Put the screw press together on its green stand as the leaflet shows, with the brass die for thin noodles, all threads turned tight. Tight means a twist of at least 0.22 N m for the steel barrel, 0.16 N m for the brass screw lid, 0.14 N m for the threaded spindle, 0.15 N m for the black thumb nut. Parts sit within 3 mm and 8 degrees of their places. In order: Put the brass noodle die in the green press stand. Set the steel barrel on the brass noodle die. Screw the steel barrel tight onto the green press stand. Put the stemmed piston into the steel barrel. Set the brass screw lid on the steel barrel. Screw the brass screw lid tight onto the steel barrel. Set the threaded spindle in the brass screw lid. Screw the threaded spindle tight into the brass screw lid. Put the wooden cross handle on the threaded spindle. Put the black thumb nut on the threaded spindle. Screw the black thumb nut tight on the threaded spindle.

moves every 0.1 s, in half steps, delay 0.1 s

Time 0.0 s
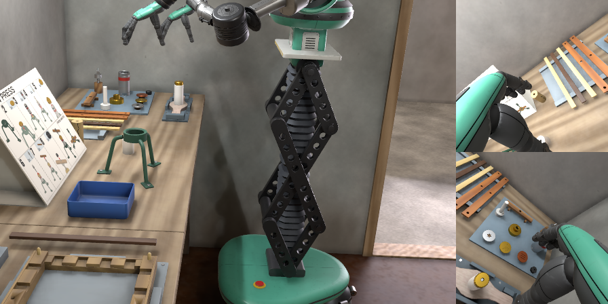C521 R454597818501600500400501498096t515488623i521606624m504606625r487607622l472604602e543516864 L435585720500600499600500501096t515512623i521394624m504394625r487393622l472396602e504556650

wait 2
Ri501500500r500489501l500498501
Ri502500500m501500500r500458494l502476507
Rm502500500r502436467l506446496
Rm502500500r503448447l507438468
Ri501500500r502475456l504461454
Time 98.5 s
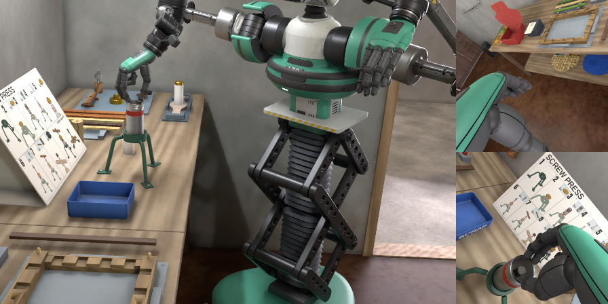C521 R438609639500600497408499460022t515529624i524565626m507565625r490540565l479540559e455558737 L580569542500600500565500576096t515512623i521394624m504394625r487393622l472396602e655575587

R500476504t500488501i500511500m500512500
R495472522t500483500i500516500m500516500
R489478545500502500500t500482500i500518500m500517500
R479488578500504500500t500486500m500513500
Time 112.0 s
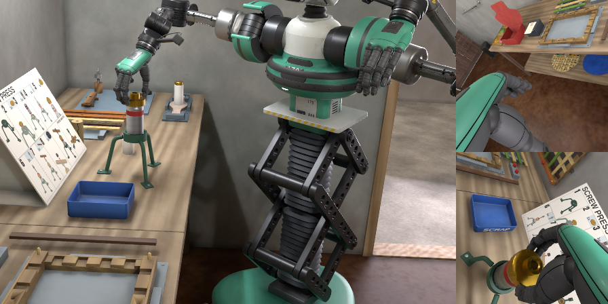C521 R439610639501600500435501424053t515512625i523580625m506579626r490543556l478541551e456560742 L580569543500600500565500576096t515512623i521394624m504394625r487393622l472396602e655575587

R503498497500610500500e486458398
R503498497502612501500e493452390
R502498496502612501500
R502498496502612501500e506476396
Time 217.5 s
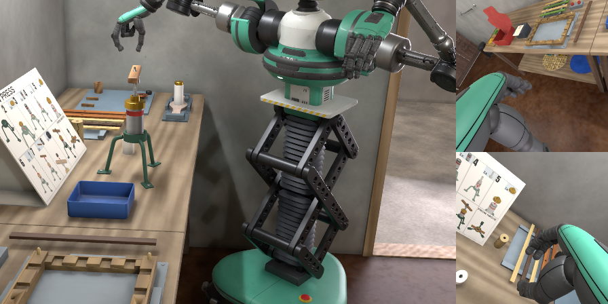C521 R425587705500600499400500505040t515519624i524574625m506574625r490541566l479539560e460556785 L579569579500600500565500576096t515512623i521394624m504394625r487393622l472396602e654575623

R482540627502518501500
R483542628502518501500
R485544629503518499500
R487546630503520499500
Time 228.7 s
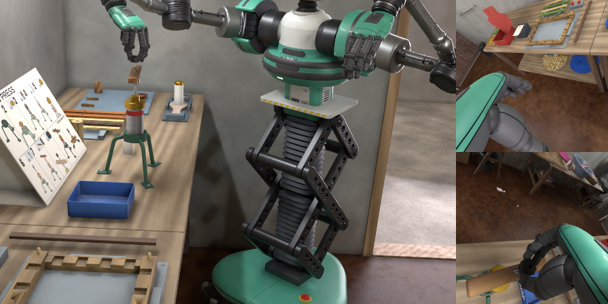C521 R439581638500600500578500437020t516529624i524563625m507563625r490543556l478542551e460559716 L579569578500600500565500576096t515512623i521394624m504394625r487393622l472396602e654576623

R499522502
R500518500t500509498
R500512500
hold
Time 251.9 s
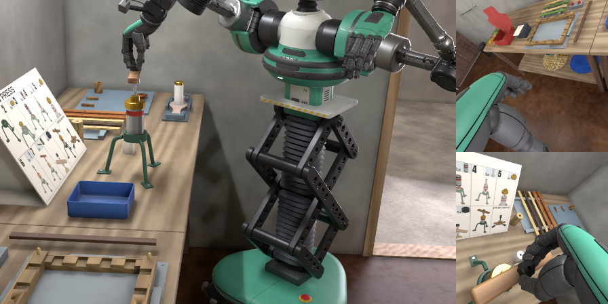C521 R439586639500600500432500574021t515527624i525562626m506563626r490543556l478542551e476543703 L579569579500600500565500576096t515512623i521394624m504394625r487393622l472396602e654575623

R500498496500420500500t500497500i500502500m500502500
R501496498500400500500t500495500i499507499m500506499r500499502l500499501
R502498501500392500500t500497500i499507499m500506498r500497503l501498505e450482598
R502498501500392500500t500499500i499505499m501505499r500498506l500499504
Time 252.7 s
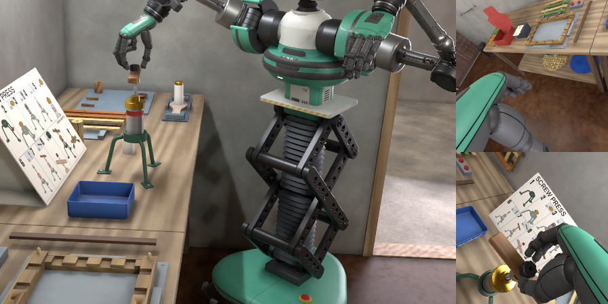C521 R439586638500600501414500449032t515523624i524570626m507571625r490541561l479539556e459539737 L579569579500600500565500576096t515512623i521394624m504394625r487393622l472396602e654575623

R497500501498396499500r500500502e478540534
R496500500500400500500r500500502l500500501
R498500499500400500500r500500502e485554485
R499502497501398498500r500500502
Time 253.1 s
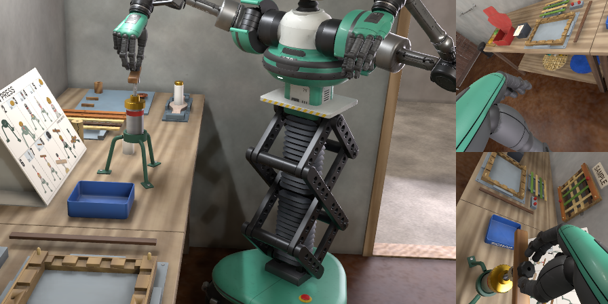C521 R439586638499600501476500403032t515523624i524570626m507570625r490541564l479539559e454547745 L579569579500600500565500576096t515512623i521394624m504394625r487393622l472396602e654575623

R498502499501396498500
R501500498500394500500
R503502499500408500500
R503502499500428500500
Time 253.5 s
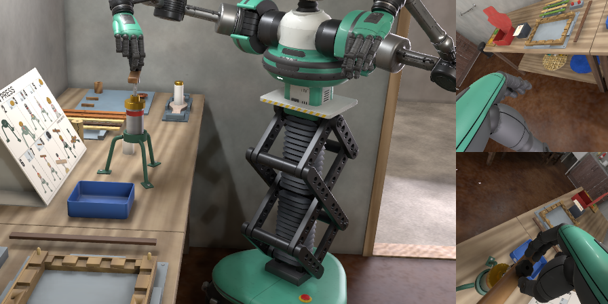C521 R439586638500600500550500414032t515523624i524570626m507570625r490541565l479539560e454556732 L579569579500600500565500576096t515512623i521394624m504394625r487393622l472396602e654575623

R502500501502438501500
R502500501502448501500
R504500502500472500500
R502500501
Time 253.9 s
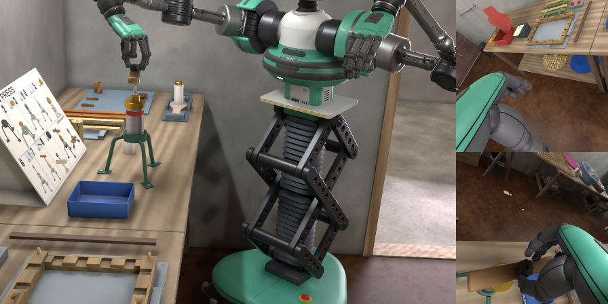C521 R439586638500600500582500443032t515523624i524570626m507570625r490541565l479539560e463556713 L579569579500600500565500576096t515512623i521394624m504394625r487393622l472396602e654575623

hold
R499500502502500501500
hold
hold
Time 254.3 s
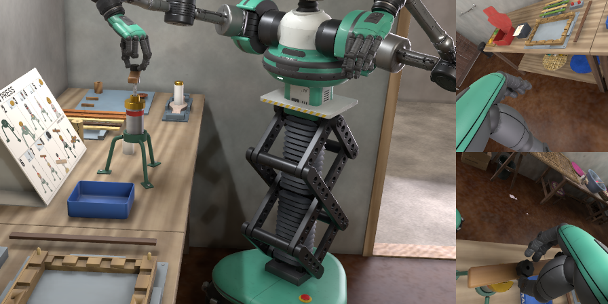C521 R439586638500600500587500450032t515523624i524570626m507570625r490541565l479539560e464556711 L579569579500600500565500576096t515512623i521394624m504394625r487393622l472396602e654575623

Rt500504500i500495500m500495500
Rt500505500i500494500
Ri500494500m500495500
Rt500499500i500494500m500495500
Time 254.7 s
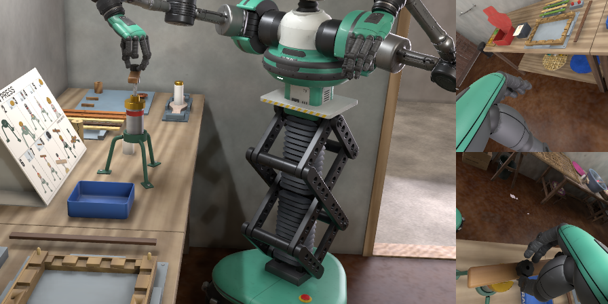C521 R439586638500600500587500450027t515525624i524566626m507567625r490541565l479539560e464556711 L579569578500600500565500576096t515512623i521394624m504394625r487393622l472396602e654575623

Ri500494500m500495500
Ri500498500m500495500
Ri500500499m500495500
Rm500495500
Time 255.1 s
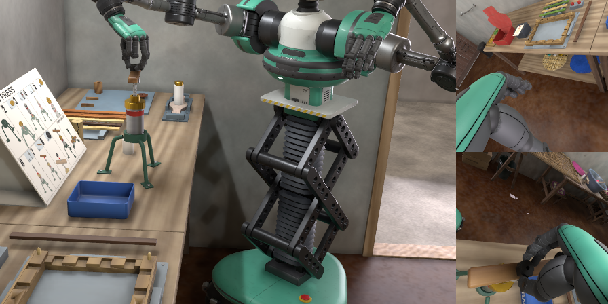C521 R439586638500600500587500450023t515524625i524561626m507561625r490541565l479539560e464556711 L579569578500600500565500576096t515512623i521394624m504394625r487393622l472396602e654575623

Rm500494500
Rt500506499i499497500m500498499
Rt500509498i499495499m499497497r500500497l501500498
Rt501510498i499495499
R499500502500506500500m499496498r500500497l501500497
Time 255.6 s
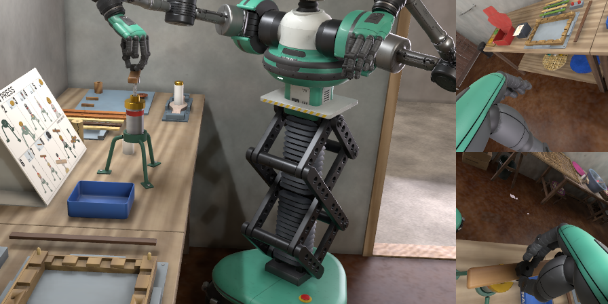C521 R439586638500600500587500450020t515525624i524561625m507559626r490541565l479539559e464556711 L579569578500600500565500576096t515512623i521394624m504394625r487393622l472396602e654575623

R498498499500520500500r500500497l501500497
R497498501500540500500e460500567
R499498502500564500500r500500497l500500498 Le498502499
R499498502498580499500t500509498i499494498r500500497l500500498
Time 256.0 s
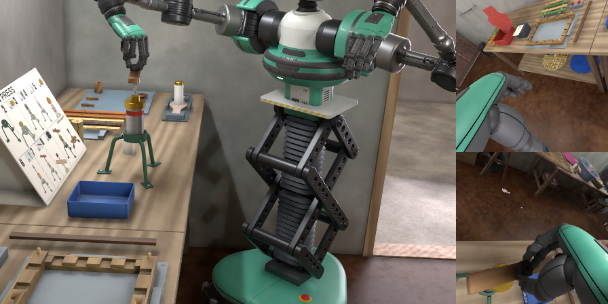C521 R439586638500600501578501437019t515526624i524561625m506558625r490540561l480539556e460556718 L579569578500600500565500576096t515512623i521394624m504394625r487393622l472396602e654575623

R499498502497592501500t501511498m500496498l500500498
R499498502498600499500i499493498m500495498r500501498l500501498e483480589
R502498501498604499500i499494498r499501498
R504498502498604499500l500501499
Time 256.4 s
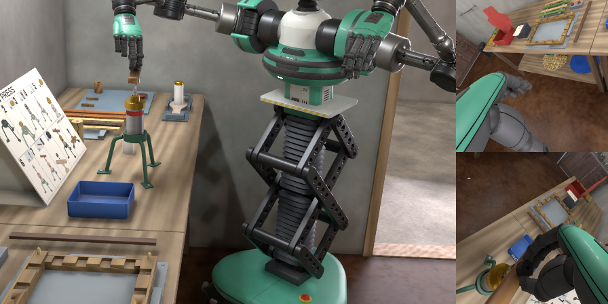C521 R439586638500600501532501405019t514526624i524561625m506558625r491540558l479539554e453554739 L579569579500600500565500576096t515512623i521394624m504394625r487393622l472396602e654575623

R504498502498604499500r499501499l500501499
R504498500500604500500
R505498498500608500500e522452466
R505498498500610500500t504511497r500501499l500501499
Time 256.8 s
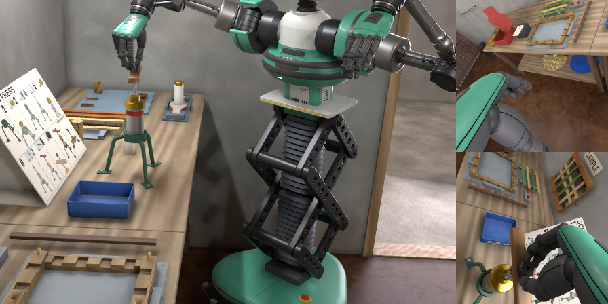C521 R438586639501600500448501415019t513526624i524561625m506559625r490542557l478541552e454547744 L579569579500600500565500576096t515512623i521394624m504394625r487393622l472396602e654575623

R505498498501612503500
R506498496502614501500e543468407
R506498496502614501500
R507498494502612501500
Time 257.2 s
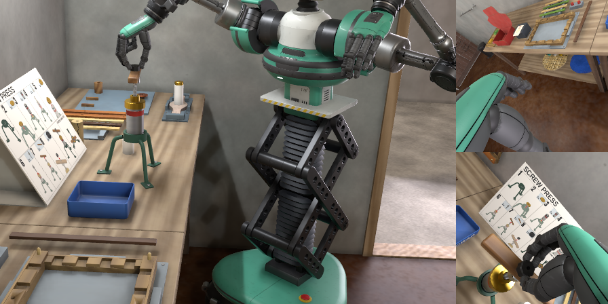C521 R438586639501600499402501482019t513526624i524561625m506559625r490542556l478541551e461539730 L579569579501600500565500576096t515512623i521394624m504394625r487393622l472396602e654575623

R505498493502610501500e559510395
R505498493502602501500
R505498493502592501500
R505500493500560500500e547524438
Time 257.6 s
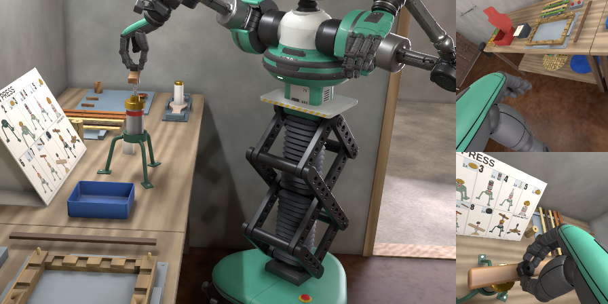C521 R439586640500600500418500558019t513527624i524561625m506559626r490542556l478542551e472541709 L579569579500600500565500576096t515512623i521394624m504394625r487393622l472396602e654575623

R503498493500524500500
Rt505509498i499492497r500501500
hold
Rt504508499i499493498
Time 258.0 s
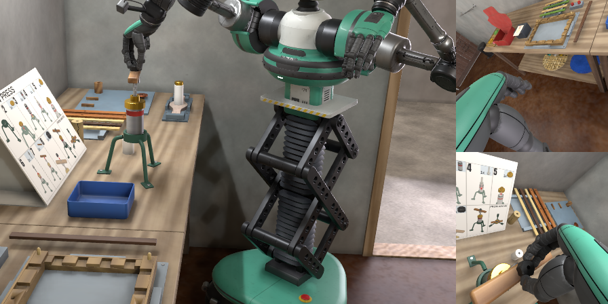C521 R439586639500600500437500578019t513527624i524562625m506560626r490543556l478542551e477544701 L579569579500600500565500576096t515512623i521394624m504394625r487393622l472396602e654575623

R501498492500494500500t501503499i499497499m500497499
R501498492498488499500t499500500i500501500m500501500r500499500
R501498494498474499500t500499500i500501500m500501500
R501500494500456500500t500498500i500501500m500501500
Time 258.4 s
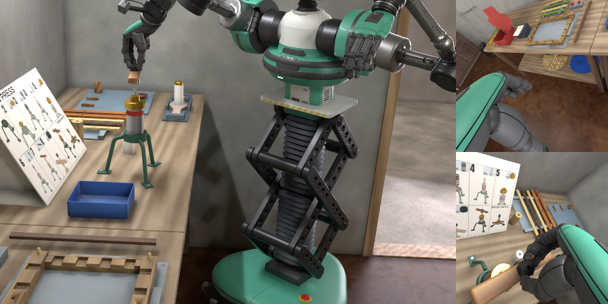C521 R439586639500600500434500575020t513527624i524563625m506561626r490543556l478542551e477543702 L579569579500600500565500576096t515512623i521394624m504394625r487393622l472396602e654575623

R500498496500430500500t500497500i500502500m500501500e463468565
R502498496500406500500t500495500i500505500m500504499
R501498498500394500500t501497501i500506500m500508499r500499502l500499501
R500496500498392499500t501500500i500504500m501508498r500498506l501498505e452490601
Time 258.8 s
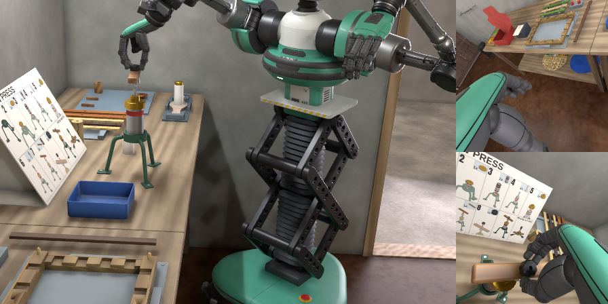C521 R439586638500600500406500535026t513524624i524566625m506565626r490542556l478542551e469538715 L579569578500600500565500576096t515512623i521394624m504394625r487393622l472396602e654575623

R500498500498392499500t501501500m501504499r500499505l501499504
R502498501499392502500t501501500m501500500l501499503
R500500500499392502500r500500502l501499503e465532576
R498500499500392500500m500498500r500500502
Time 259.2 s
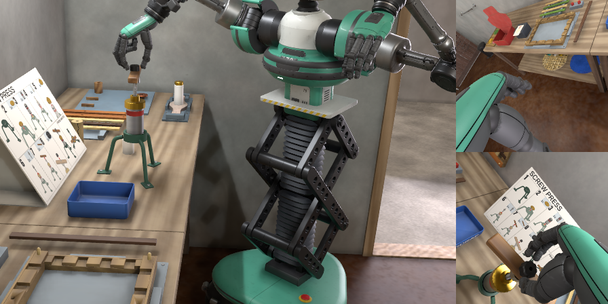C521 R439586638500600500410500456032t514524624i524570625m506572625r490541561l478540555e459539735 L579569579500600500565500576096t515512623i521394624m504394625r487393622l472396602e654575623

R498500499500392500500r500500502
R497500501500396500500r500500502l500500502
R497500501499398497500r500500502e488536497
R498500499499398497500r500500502
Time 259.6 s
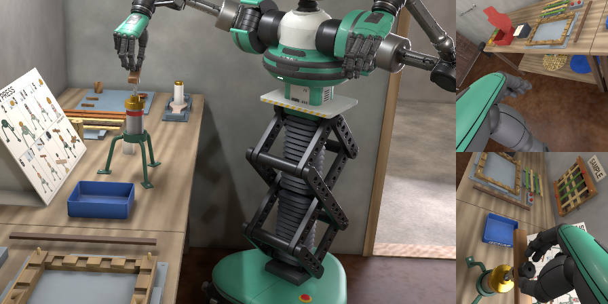C521 R439586638499600501469501405032t515523624i524570625m507570625r490541564l479539558e454548745 L579569579500600500565500576096t515512623i521394624m504394625r487393622l472396602e654575623

R499500497500396500500l500500501
R501502498500392500500
R503502499501402498500
R503502499500422500500
